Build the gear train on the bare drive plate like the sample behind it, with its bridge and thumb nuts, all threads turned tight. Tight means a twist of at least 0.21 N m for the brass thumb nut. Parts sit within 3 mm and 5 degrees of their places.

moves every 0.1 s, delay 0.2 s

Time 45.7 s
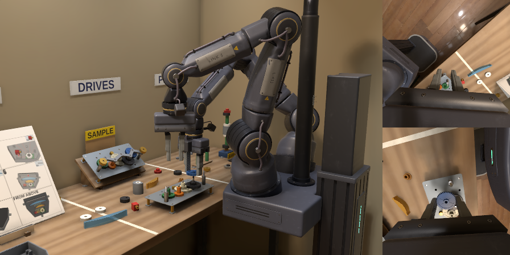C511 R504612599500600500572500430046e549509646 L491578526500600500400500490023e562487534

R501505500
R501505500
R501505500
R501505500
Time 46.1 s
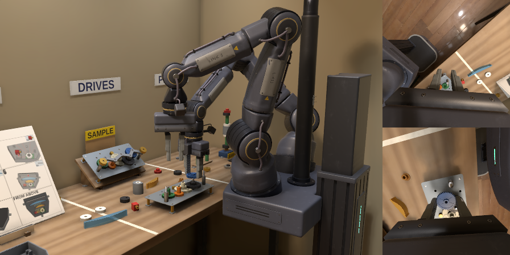C511 R504614599500600500572500430046e548510645 L491578526500600500400500490023e562487534

R501505500
R501505500
R501504500
R501502500
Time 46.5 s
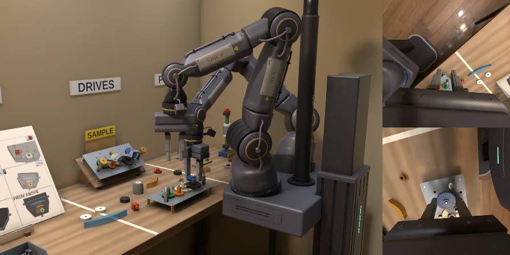C511 R504617599500600500572500430046e546511645 L491578526500600500400500490023e562487534

hold
hold
R501500501500500500511
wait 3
R502500500
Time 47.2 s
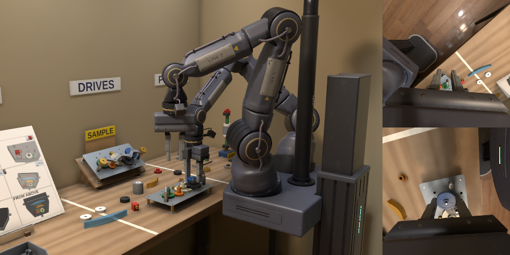C511 R504617599500600500572500430057e546511645 L491578526500600500400500490023e562487534

hold
hold
hold
R501483502
R502469506500502500475
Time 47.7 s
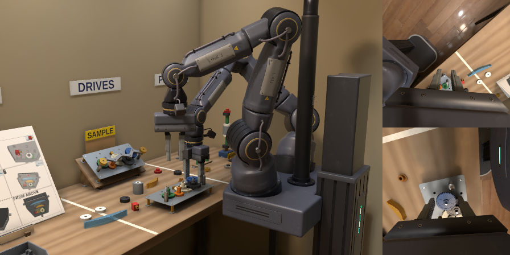C511 R504618599500600500572500430057e546511645 L491578526500600500400500490023e562487534

R505471524500511500500
R508481543500521500500
R510490553500526500500
R510495554500527500500e526490524
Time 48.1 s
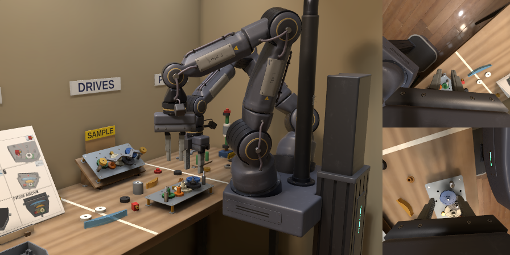C511 R506607609500600500559500420037e556505651 L491578526500600500400500490023e562487534

R510497554500528500500e524493522
R509499554501528500500
R509499553501528500500
R509499553500527500500
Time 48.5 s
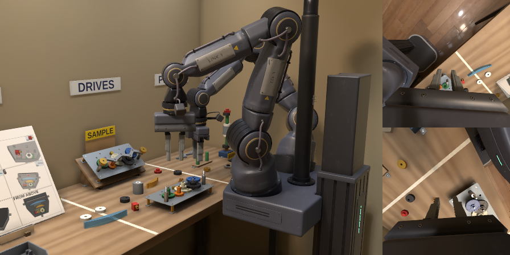C511 R509605630500600500526500404032e567501660 L491578526500600500400500490023e562487534

R508499554500527500500
R506500555500528500500
R504500553501527500500
R502499554501527500500
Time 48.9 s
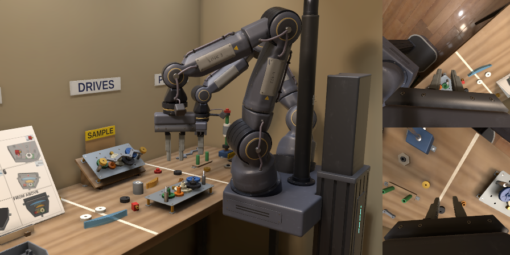C511 R512605656500600499479499402032e575500666 L491578526500600500400500490023e562487534

R500499554500527500500
R498500555500528500500
R496500553501528500500
R494499552501527500500
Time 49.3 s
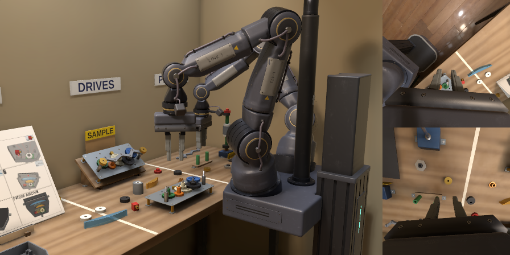C511 R513605678500600499445500416032e576502671 L491578526500600500400500490023e562487534

R492499553500527500500
R491499554500527500500
R491500553501527500500
R491501552501528501500
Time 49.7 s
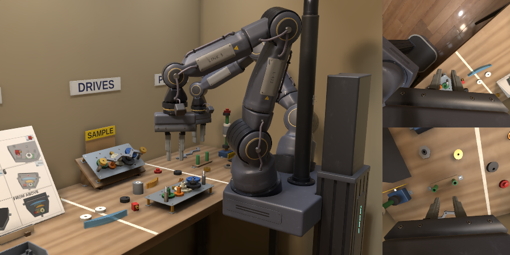C511 R509605701501600499416500446032e571509677 L491578526500600500400500490023e562487534

R490503552501528501500
R491507552501527500500
R491513547500525500500
R493518538500522501500
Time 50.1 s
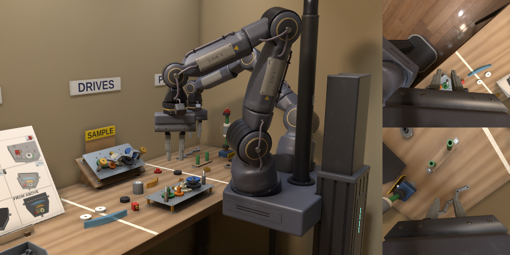C511 R505606724500600500401500485032e563521683 L491578526500600500400500490023e562487534

R496520525501515500500
R498517512501507500500
R499510504501503501500
hold
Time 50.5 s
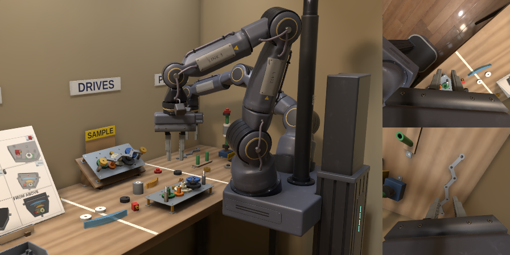C511 R502616739501600499401501514032e557535688 L491578526500600500400500490023e562487534

hold
hold
hold
hold
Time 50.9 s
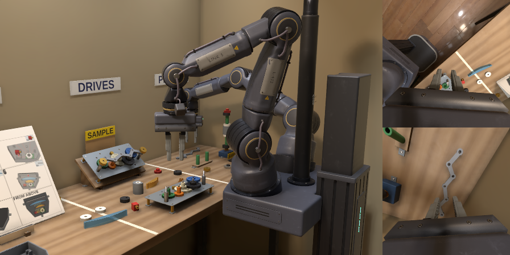C511 R502616739500600500401500515032e557535689 L491578526500600500400500490023e562487534

hold
R500499499
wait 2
R501499499
hold
R502505498
R503515497
R503522497
R502525498
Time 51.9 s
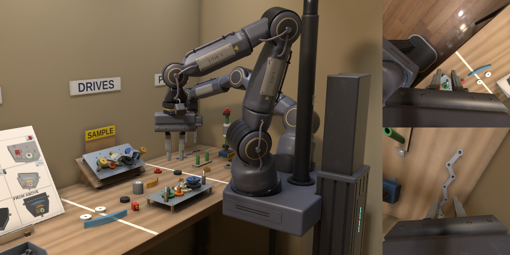C511 R502619739500600500401500515032e557535689 L491578526500600500400500490023e562487534

R501521499
R501516499
R501509500
hold
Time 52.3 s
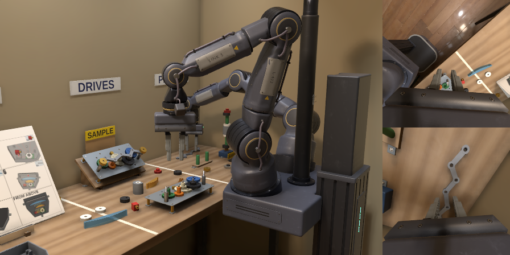C511 R503629738500600500401500515032e556539690 L491578526500600500400500490023e562487534

hold
R500499499500500500468
hold
hold
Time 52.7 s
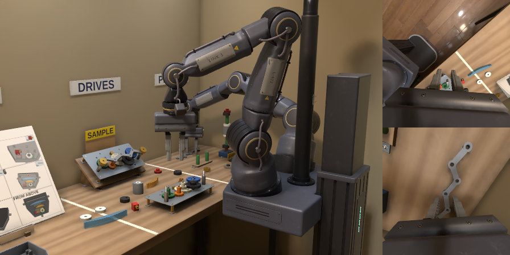C511 R503630738500600500401500515032e556540690 L491578526500600500400500490023e562487534

hold
hold
hold
hold
hold
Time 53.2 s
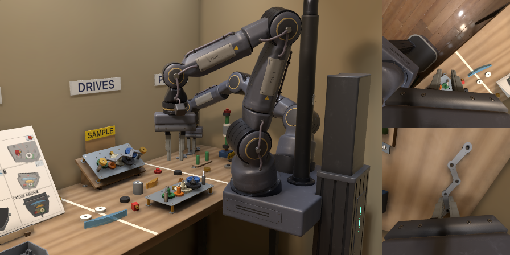C511 R502630738500600500401500515011e556540690 L491578526500600500400500490023e562487534

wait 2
R501482500
R501464498500498500500
R501452492500490500500e511475495
R502451484500481500500
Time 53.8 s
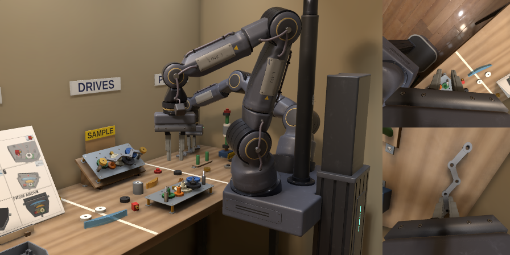C511 R503622738500600500401500514011e557536689 L491578526500600500400500490023e562487534

R504456471500475500500
R505467459500472500500
R506478451500472499500
R506487447499472499500
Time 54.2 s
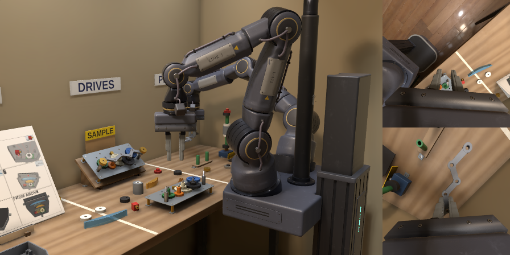C511 R504604726499600501402500478011e565520683 L491578526500600500400500490023e562487534

R506494445499472500500
R506497445500472500500
R507499446500472500500
R506499446499472500500
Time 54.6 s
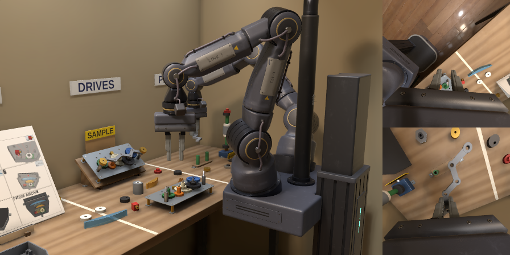C511 R506601703500600501420500439011e572508676 L491578526500600500400500490023e562487534

R505499445499472500500
R505499444500472499500
R504499445500472500500
R502500445500472500500
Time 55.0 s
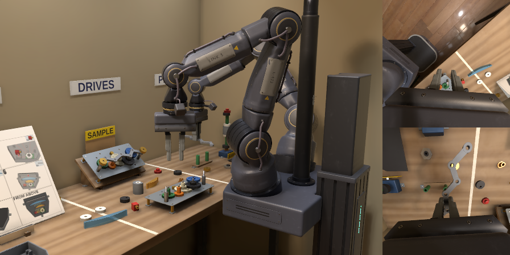C511 R508601679500600501453500412011e575502670 L491578526500600500400500490023e562487534

R499500444499472500500
R498499444499472500500
R497499446500472500500
R495499446500472500500
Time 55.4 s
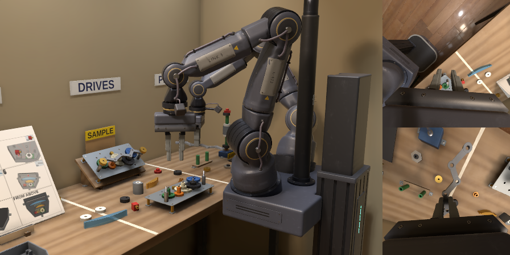C511 R508601654500600500494500400011e573500665 L491578526500600500400500490023e562487534

R493500444500471500500
R491499446500472500500
R490499446499473500500e476509487
R490499445499472500500e474511486
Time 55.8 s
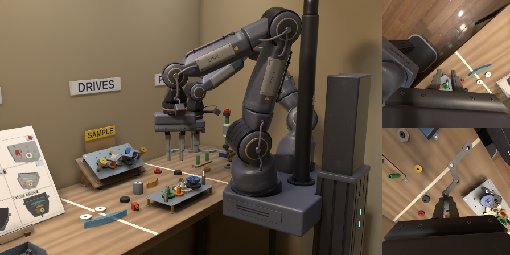C511 R505601631500600501537501407011e565501658 L491578526500600500400500490023e562487534

R490500447500472500500
R489500447500472500500
R489501446500472500500
R490502448500473501500
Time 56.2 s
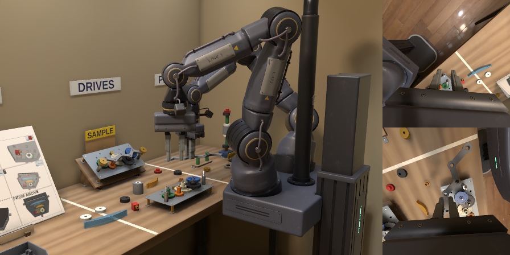C511 R499601607500600500573500431011e553506650 L491578526500600500400500490023e562487534

R491506451499474501500
R492509458499477500500
R494512469499484500500
R497512483500493501500
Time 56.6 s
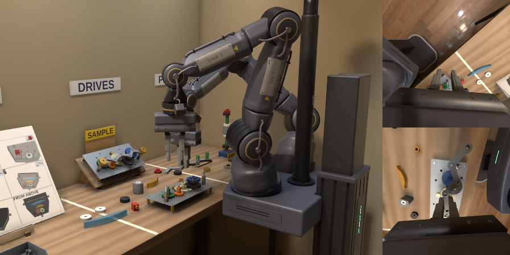C511 R495604585500600500593500465011e542514639 L491578526500600500400500490023e562487534

R500508492
R501502498
R501500501500500500500
R501499501
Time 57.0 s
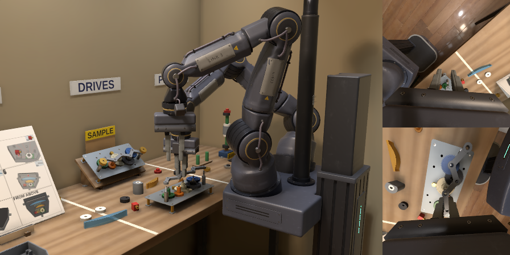C511 R494608580500600500596500471011e540516635 L491578526500600500400500490023e562487534

hold
R501500501
R501502502
R501504502
R501505501
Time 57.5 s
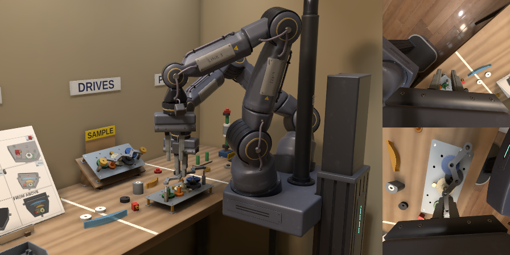C511 R494608581500600500596500471011e540516635 L491578526500600500400500490023e562487534

R502505500
R502505500
R501505501
R501505500
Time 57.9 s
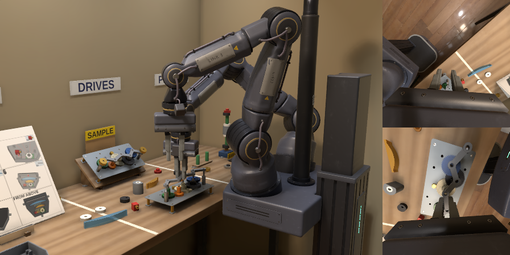C511 R494611581500600500596500471011e539517635 L491578526500600500400500490023e562487534

R501505500
R501504500
R501504501
R501505501
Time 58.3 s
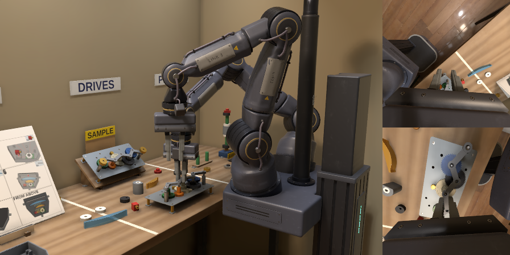C511 R494613581500600500596500471011e538518635 L491578526500600500400500490023e562487534

R501504501
hold
hold
R501500501500500500511
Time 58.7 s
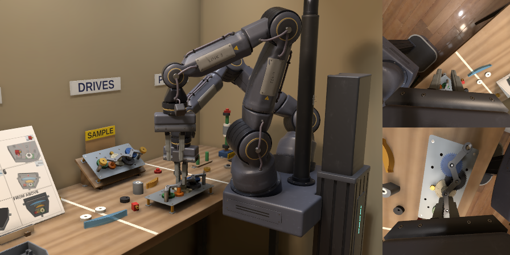C511 R494615581500600500596500471011e538519634 L491578526500600500400500490023e562487534

hold
hold
hold
hold
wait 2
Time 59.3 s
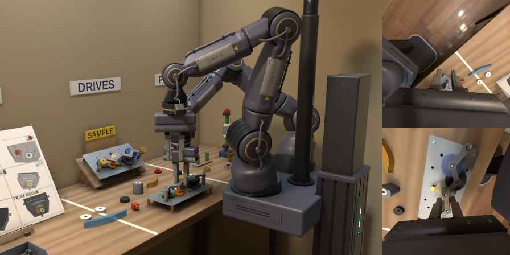C511 R494615581500600500596500471022e537519635 L491578526500600500400500490023e562487534

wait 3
R502499500
hold
hold
R502486504500500500522 L487502508501493500521
R504474510500499500500 L471504516502485500500
R508477526500497500500 L461506521502480500500
R513485541500495500500e519487536 L455507525502477501500
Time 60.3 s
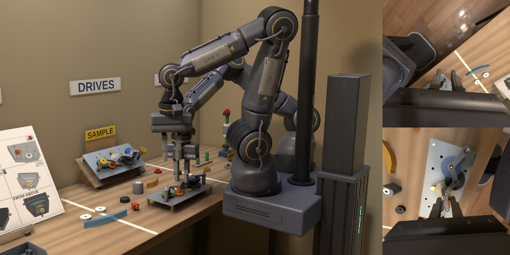C511 R494609583500600500596500471027e540516637 L484579529500600502402500480023e555486532

R515492549500494500500 L453508527503477502500
R515497549500494500500 L454508526503477502500
R515499548500494500500 L453507525503476502500
R516500549500494500500 L453507525502476503500
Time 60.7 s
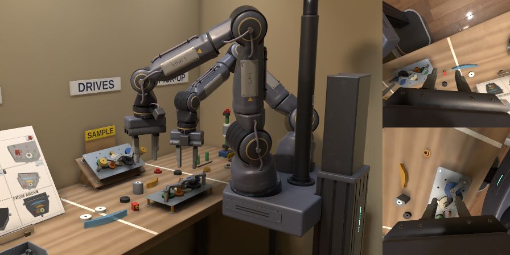C511 R500605603500600500598500479044e549511652 L464583540498600505415501448044e534488526

R515500549500494500500 L453507525502476503500
R515499549500494500500 L453507525502476503500
R516499549501494499500 L452507525502476504500
R516499548501494499500 L453507525502477504500
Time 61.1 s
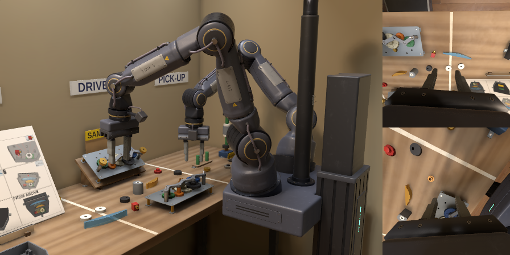C511 R506605624499600499599500489044e561508666 L442587552492599507440501420044e513494523

R515499548500495500500 L453507524501477504500
R515500550500495500500 L452507524501476504500e459523514
R515502550500494500500 L452507524501476504500
R515505548500494500500 L452507524501475504500
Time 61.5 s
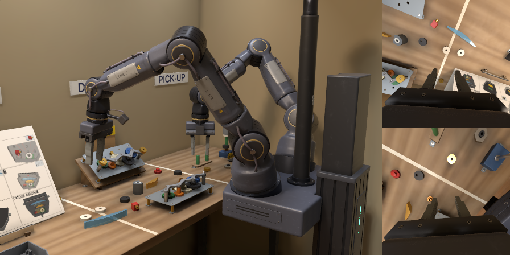C511 R512605646500600500600500497044e573507676 L421590563485599505471500404044e495504527

R513512541500494500500e516508518 L453507524500476504500
R511520532501495500500e507511516 L454509522499477504500
R507522520501497500500 L456518520499476504500
R504519508 L462527518499476504500
